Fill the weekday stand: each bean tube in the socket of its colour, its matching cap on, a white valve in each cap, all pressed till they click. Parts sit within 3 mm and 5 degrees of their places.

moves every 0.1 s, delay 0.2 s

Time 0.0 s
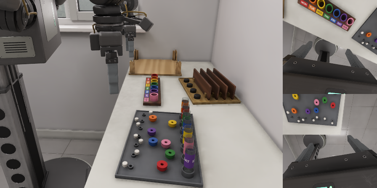C525 R484551379500600500517500402110e436450352 L488564500500600500517500402110e456452539

hold
R500498500 L500498500
R500494500e500494500 L500494500e500494500
R500488500e500488500 L500488500e500488500
R500482500e501482500 L500482501e500482500
R499478501e499479500 L499478501e499478501
R499473501e497476501 L499473500e498475501
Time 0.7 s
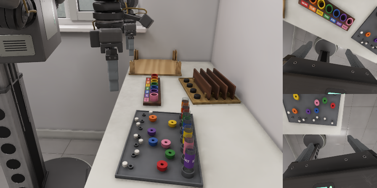C525 R484548379500600500517500402110e436445352 L488560500500600500517500402110e455448539

R499475500e498477501 L500475500e499477501
R500476500e499478501 L500477500e499478500
R500480500e501480500 L500480500e500480500
R501480500e500479500 L500480500e500479500
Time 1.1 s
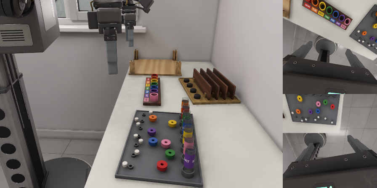C525 R484537379500600500517500402110e435436353 L488550500500600500518500402110e455438540

R500481500e501480500 L500481500e501480500
R500479500e500479500 L500479500e500479500
R499480500e501480499 L500480501e501480500
R499477500e500478500 L500477501e500478500
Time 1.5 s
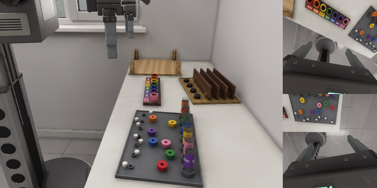C525 R484529379500600500517500402110e435427353 L488541500500600500517500402110e455430540

R499478501e500478500 L499478500e500478500
R500478501e500479500 L500478500e500478500
R500480500e501480500 L500480500e501480500
R500480500e501479500 L500480500e500479500
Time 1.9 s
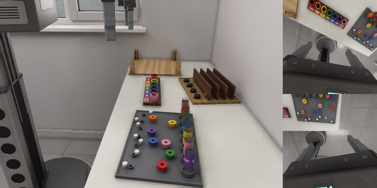C525 R484520379500600500517500402110e435418352 L488532500500600500517500402110e455420540

R500479500e500478500 L500479500e500478500
R500478500e500479500 L500479500e500478500
R500479500e501479500 L500480500e501479500
R500483500e503481499 L499483500e502481499
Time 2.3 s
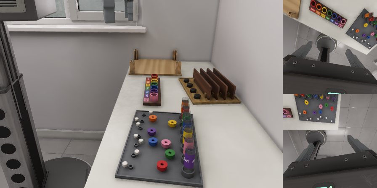C525 R484511379500600500517500402110e435409352 L488523500500600500517500402110e455411540

R500489500e503486499 L500488501e502486499
hold
L500499500
R500499501
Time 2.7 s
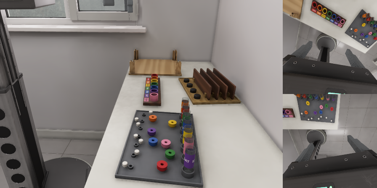C525 R484505379500600500517500402110e437403352 L488517500500600500518500402110e456406539

hold
hold
hold
B500500505
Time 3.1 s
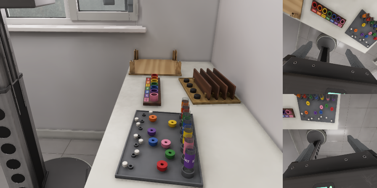C525 R484505379500600500517500402110e436403352 L488517500500600500517500402110e456406539

B499500514
B498500526
L500500502 B498500537
R500499503 B498500547
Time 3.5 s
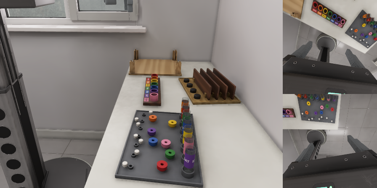C525 R486505382500600500520500402110e441403355 L487517503500600500520500402110e453406542

B497500556
L500500502 B496500564
R500499501 B496500570
B496500576
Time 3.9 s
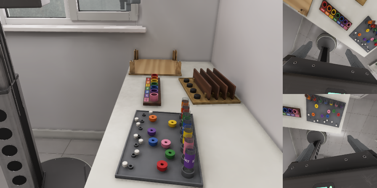C525 R498505399500600500534500406110e458403366 L481517519500600500534500406110e441406553

L498499501 B495500581
B495500582
B495500583
B495500582
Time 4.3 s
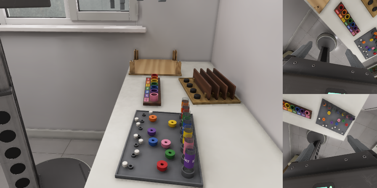C525 R511505427500600500554500416110e479403387 L467517541500600500554500416110e420406566

R500500500 B495500579
B496500574
B496500569
B497500560
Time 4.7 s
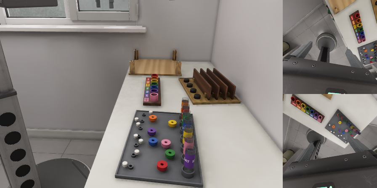C525 R517505460500600500572500430110e496403413 L448517560500600500572500431110e397406573

L501500499 B497500553
B498500542
R500500498 B498500532
B499500521
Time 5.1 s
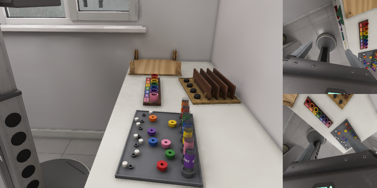C525 R516505484500600500583500444110e503403433 L432517571500600500583500444110e380406575

R500500498 B499500509
R501500498 L501499499
R501500498
hold
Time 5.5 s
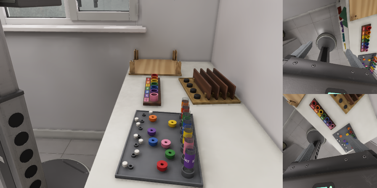C525 R515505491500600500586500448110e505403437 L427517573500600500586500448110e376406575

L500500500
hold
hold
R500493499500500500460
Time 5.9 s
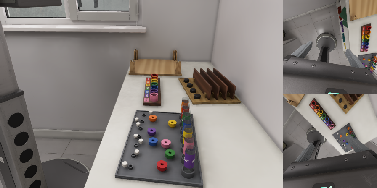C525 R516505490500600500586500448110e504403437 L427517573500600500586500448110e377406575

R501488497500500500460
R504497490500499500460
R507512482500498500460
R511529475500496500462
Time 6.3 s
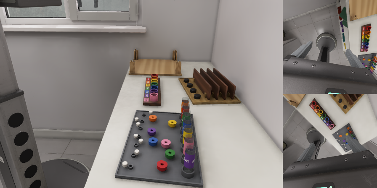C525 R516502490500600500586500448087e503403434 L427517573500600500585500448110e377406575

R514541470500495500500
R515548468500494500500
R514548468500493500500
R513547468500492500500
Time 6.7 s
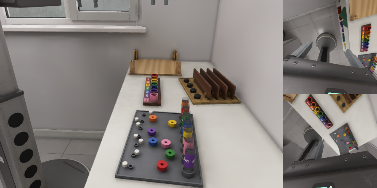C525 R521515479500600500588500453042e509414426 L427517573500600500586500448110e377406575

R513546469500491499500e510532483
R513546469499491499500e508528485
R514546469499491499500e507528488
R514547469500491499500
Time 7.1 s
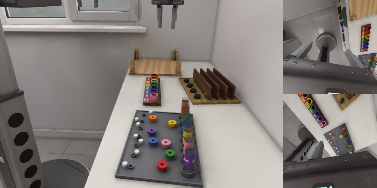C525 R527535466500600501593501464042e514428418 L427517573500600500585500448110e377406575

R515547469500491500500
R514546468500491500500
R513546468500491499500
R513546469500491499500
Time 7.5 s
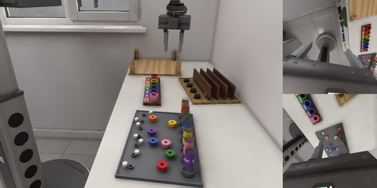C525 R533555453499600500597501477042e517441414 L427517573500600500586500448110e376406575

R514546469500492499500
R514546469500494499500
R513546470500495500500
R510539477500496500500
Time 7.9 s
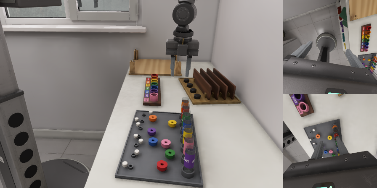C525 R539575440500600500599500489042e518455412 L427517573500600500586500448110e376406575

R507531484
R504519492500499499500
R501510498
hold
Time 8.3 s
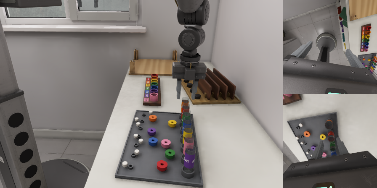C525 R543590431499600500600501494042e518467410 L427517573500600500585500448110e376406575

hold
R500500500
hold
R500501500
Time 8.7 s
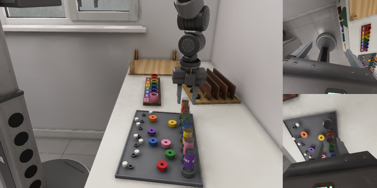C525 R543592431500600500600500494042e518468410 L427517573500600500586500448110e376406575

R501504501
R501509501499500500500
R500512501
R501513500
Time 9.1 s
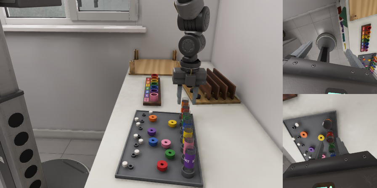C525 R543593431500600500600500494042e518471410 L427517573500600500585500448110e376406575

R500510500
R500506500
hold
hold
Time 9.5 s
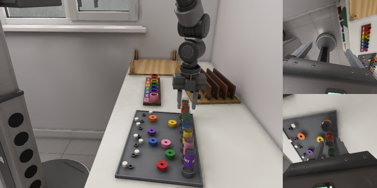C525 R544598431500600500600500494042e517476410 L427517573500600500586500448110e376406575

R500499500500500500460
R500500500500500500460
R500500500500500500462
hold
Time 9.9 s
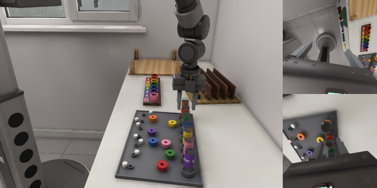C525 R544598431500600500600500494031e517476410 L427517573500600500586500448110e376406575

R500499500
R500494500
R499486500
R499471501
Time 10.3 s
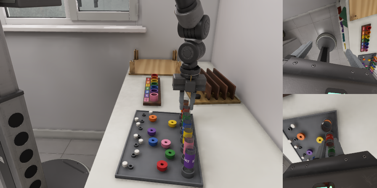C525 R544598431500600500600500494026e517475410 L427517573500600500586500448110e376406575

R499457503
R498449511
R495451521
R492464535
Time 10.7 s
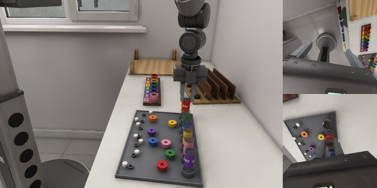C525 R544584431500600499600500494026e518459411 L427517573500600500585500448110e377406575

R491479546
R490493554
R490501556
R489505557
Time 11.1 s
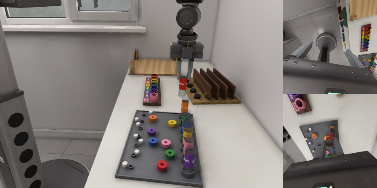C525 R540571447500600500600500494026e519458412 L427517573500600500586500448110e376406575

R489506554
R489507554e501568531
R489507554e507541542
R488507555e512519548
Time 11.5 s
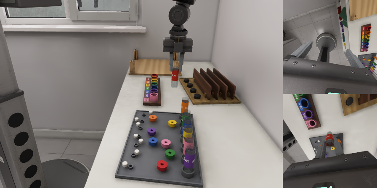C525 R536573470500600500600500494026e519488418 L427517573500600500585500448110e377406575

R489506556e513508550
R490506557e511506553
R490505556e507506553
R488506557e504505554
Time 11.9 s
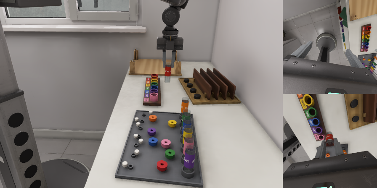C525 R531576493500600499600500494026e523495439 L427517573500600500586500448110e376406575

R488506556e502501555
R488506556e500496556
R489506556e498491557
R489507556e494490559
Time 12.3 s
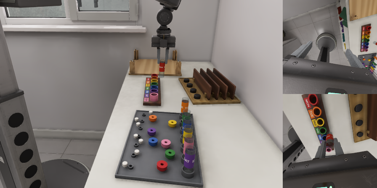C525 R526579517500600499600500494026e524495463 L427517573500600500586500448110e377406575

R489507555e490489559
R491508546e488492550
R493510535e487499538
R496510520e490504521
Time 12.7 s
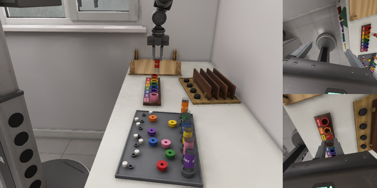C525 R521582540500600499600500494026e520491487 L427517573500600500586500448110e377406575

R498509508
hold
hold
hold
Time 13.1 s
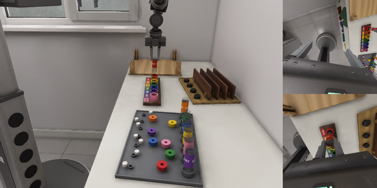C525 R520586547500600499600500494026e517493493 L427517573500600500586500448110e377406575

hold
hold
hold
R500503501
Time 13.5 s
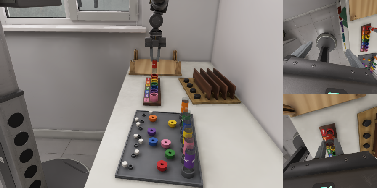C525 R520586547500600500600500494026e517493493 L427517573500600500585500448110e377406575

R501506501
R500510501
R500513500500500499500
R500515500
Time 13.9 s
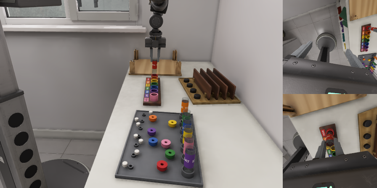C525 R520588548500600500600500494026e517494493 L427517573500600500586500448110e377406575

R499515499
R499515499
R500514500
R500513500
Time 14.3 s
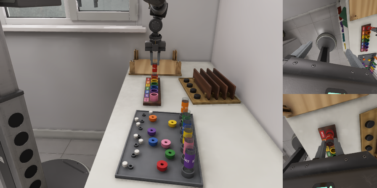C525 R520593548501600500600499494026e515497494 L427517573500600500586500448110e377406575

R500511500
R500512499
R500515499
R500518500
